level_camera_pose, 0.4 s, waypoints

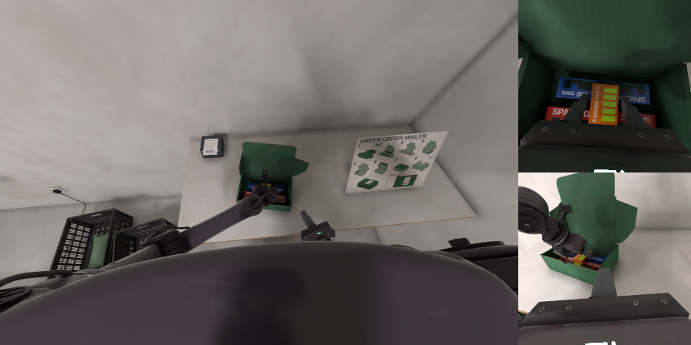R 185 708 222, -33 31 89, 94 0 35, 0. L 32 787 373, 6 85 53, 99 0 -12, 62. Base. Head -5 59. Camera 1635, 0 86 52, 100 0 0
R546677305467531589594500535000 L508697343506585553599500488062 B500500500 E500500

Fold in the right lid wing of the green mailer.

R549675310466534588593500536002 L507691341 E499500
